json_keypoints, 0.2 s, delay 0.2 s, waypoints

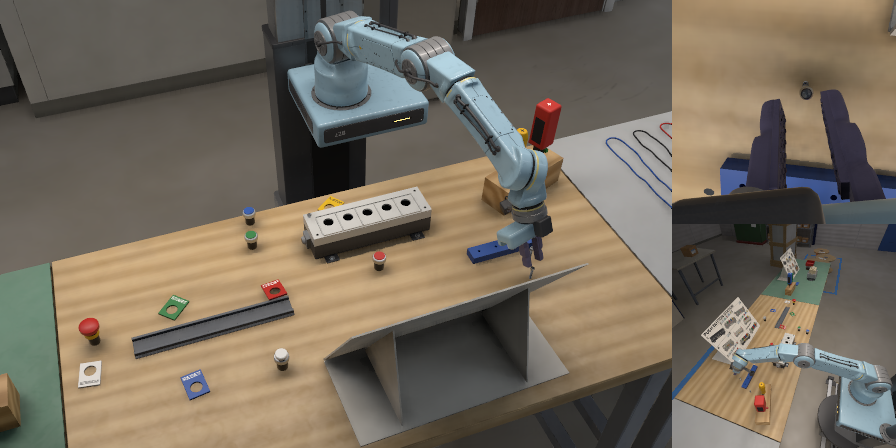R 830 158 54, 41 11 -91, 27 -96 0, 22. Base. Camera 1671 -550 1170, -67 22 -70, 33 95 -2
{"arm": {"points": [781.5, 144.8, 163.3, 824.5, 178.1, 54.4, 835.8, 137.7, 54.5]}, "base": [0.0, 0.0, 0.000]}

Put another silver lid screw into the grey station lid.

{"arm": {"points": [787.4, 141.9, 158.2, 829.7, 174.9, 48.9, 841.1, 134.6, 49.1]}, "base": [0.0, -0.2, 0.000]}
